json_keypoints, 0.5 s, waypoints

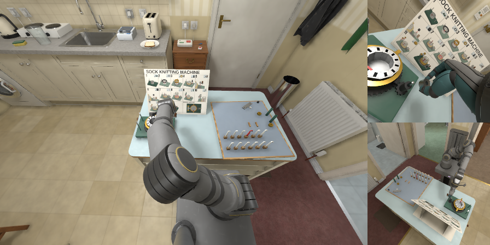R 465 249 137, 0 0 -100, 100 -3 0, 8, tips 13 24 104, 13 53 105, 6 37 53. Base. Camera 12 162 698, 59 1 -81, 2 -100 0
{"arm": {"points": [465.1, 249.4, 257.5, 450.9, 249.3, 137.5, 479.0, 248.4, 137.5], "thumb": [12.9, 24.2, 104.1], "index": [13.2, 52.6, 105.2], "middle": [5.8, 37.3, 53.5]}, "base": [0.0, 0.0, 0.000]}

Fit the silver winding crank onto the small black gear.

{"arm": {"points": [461.9, 267.8, 248.7, 451.6, 267.4, 128.7, 471.6, 267.3, 128.6], "thumb": [14.7, 42.4, 98.1], "index": [15.9, 35.8, 98.6], "middle": [5.8, 36.9, 53.8]}}
